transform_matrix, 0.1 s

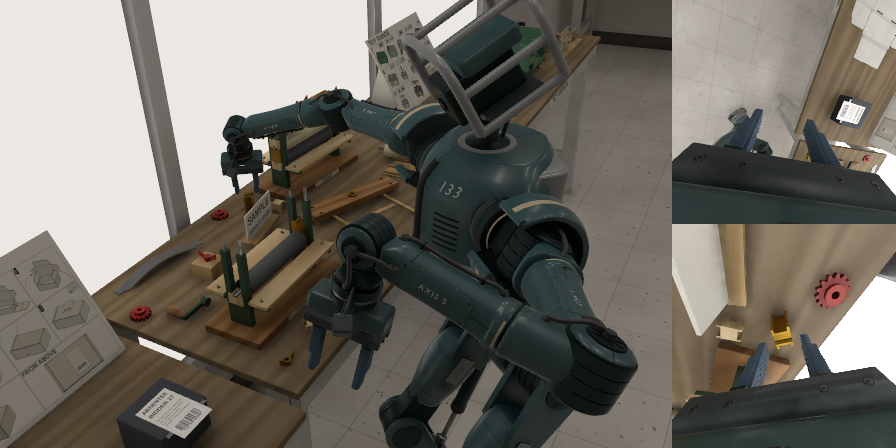R 400 -731 69, -5 -26 -97, 98 -20 0, 44. L 394 318 307, 24 0 -97, 75 -64 19, 58. Base. Camera 543 1044 986, -19 -84 -51, -97 25 -5
right matrix: 0.191 0.980 -0.053 0.400 0.946 -0.198 -0.257 -0.731 -0.262 -0.001 -0.965 0.069; gripper: 0.044
left matrix: 0.620 0.746 0.242 0.394 0.770 -0.638 -0.004 0.318 0.151 0.189 -0.970 0.307; gripper: 0.058
base: 0.000 0.000 0.000

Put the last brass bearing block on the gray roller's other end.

right matrix: 0.191 0.980 -0.054 0.400 0.946 -0.198 -0.257 -0.731 -0.263 -0.002 -0.965 0.049
